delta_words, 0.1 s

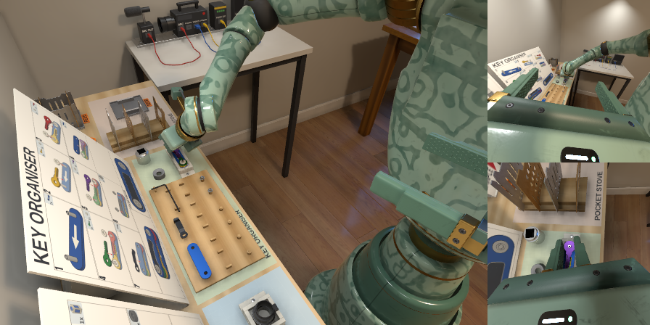R -177 538 637, -46 77 45, 70 0 72, 20. L 179 223 236, -67 7 74, 74 12 66, 110. Base. Camera 577, 1 69 73, 100 -1 0

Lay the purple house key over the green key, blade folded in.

R right 0 close 6 L right 0
